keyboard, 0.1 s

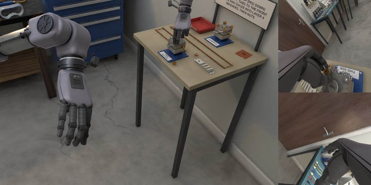R -158 505 438, -36 87 -34, 56 -10 -82, 96, tips 15 -12 123, 26 105 124, 5 106 125, -16 106 122, -40 102 103. L 211 690 1191, 0 100 1, 23 -1 97, 20, tips 15 -29 124, 22 -64 126, 5 -65 125, -12 -43 56, -28 -40 51. Base. Camera 797, 2 66 75, 100 -3 0

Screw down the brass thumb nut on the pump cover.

L> f1 q11 ring 0 1 2 little 1 1 2
